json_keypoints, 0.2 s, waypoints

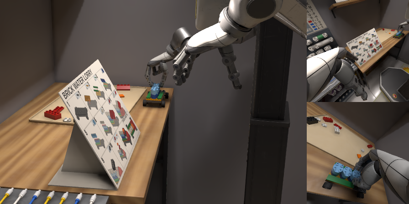R 372 -367 84, 1 1 -100, 100 -6 1, 23, tips 15 29 134, 26 68 135, 8 69 135, -11 46 60. L 30 500 345, -7 -33 -94, -98 19 0, 104, tips 9 10 133, 25 -112 135, 6 -113 135, -11 -113 131. Base. Camera -87 1430 578, 24 -92 -30, -97 -26 2
{"right": {"points": [370.5, -368.2, 203.9, 350.1, -365.7, 83.8, 392.9, -368.3, 84.1], "thumb": [15.1, 29.5, 133.9], "index": [26.5, 68.2, 135.2], "middle": [8.1, 68.9, 135.3], "ring": [-10.8, 46.3, 60.1]}, "left": {"points": [38.0, 539.9, 458.0, -30.9, 511.9, 345.4, 90.5, 488.0, 345.0], "thumb": [8.8, 9.9, 133.1], "index": [24.9, -112.5, 134.8], "middle": [6.5, -112.6, 135.3], "ring": [-11.4, -113.2, 131.3]}, "base": [0.0, 0.0, 0.000]}

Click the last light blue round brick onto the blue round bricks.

{"right": {"points": [370.7, -368.8, 202.1, 357.5, -366.8, 82.1, 385.5, -368.5, 82.2], "thumb": [20.1, 65.5, 118.9], "index": [22.8, 50.1, 128.7], "middle": [6.1, 48.9, 126.2], "ring": [-10.7, 46.1, 60.4]}, "left": {"points": [38.1, 539.5, 458.1, -30.8, 511.5, 345.5, 90.5, 487.6, 345.1]}, "base": [0.1, 0.0, 0.000]}
